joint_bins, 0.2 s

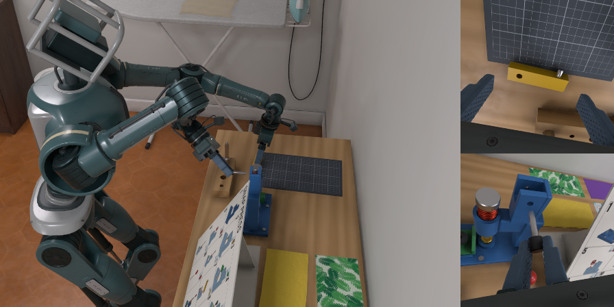R joints 118 -8 -127 108 -100 90 -68, 438 -57 206, 60 -52 -62, -21 -84 50, 15. L joints 77 15 -90 38 -95 90 3, 587 207 68, -18 9 -98, -35 -94 -2, 103. Torso joints 388. Base. Camera 297 -1214 1173, 10 79 -61, 99 -12 1

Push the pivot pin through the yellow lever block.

128 128 128 128 128 128 128 0 125 131 127 134 127 124 129 240 128 128 128 128
